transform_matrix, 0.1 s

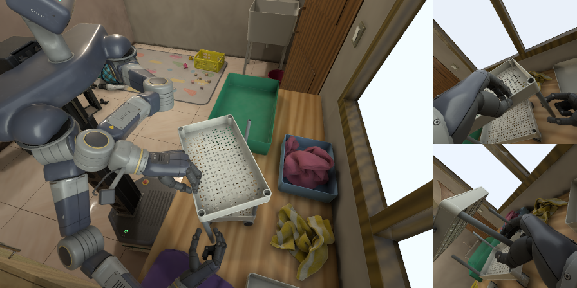R 505 -336 172, -9 100 4, 99 8 12, 34, tips 15 23 125, 24 72 125, 6 71 126, -10 40 66, -21 39 59. L 457 -273 322, 40 -1 -92, -88 -28 -38, 0, tips 18 -40 123, 25 -53 125, 6 -51 124, -10 -42 56, -22 -42 51. Base. Camera 547 -509 788, -7 64 -76, 99 12 1
right matrix: -0.121 0.989 -0.087 0.505 -0.049 0.081 0.995 -0.336 0.991 0.124 0.039 0.172; gripper: 0.034; thumb: 0.015 0.023 0.125; index: 0.024 0.072 0.125; middle: 0.006 0.071 0.126; ring: -0.010 0.040 0.066; little: -0.021 0.039 0.059
left matrix: 0.256 -0.879 0.403 0.457 -0.959 -0.285 -0.013 -0.273 0.126 -0.383 -0.915 0.322; gripper: 0.000; thumb: 0.018 -0.040 0.123; index: 0.025 -0.053 0.125; middle: 0.006 -0.051 0.124; ring: -0.010 -0.042 0.056; little: -0.022 -0.042 0.051
base: 0.000 0.000 0.000

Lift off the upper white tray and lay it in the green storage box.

right matrix: -0.120 0.989 -0.087 0.505 -0.049 0.081 0.995 -0.336 0.991 0.124 0.039 0.172; little: -0.022 0.039 0.059
left matrix: 0.256 -0.878 0.404 0.457 -0.959 -0.284 -0.011 -0.273 0.124 -0.384 -0.915 0.322; thumb: 0.017 -0.069 0.108; index: 0.020 -0.038 0.117; middle: 0.005 -0.034 0.113; ring: -0.010 -0.043 0.056; little: -0.021 -0.042 0.051
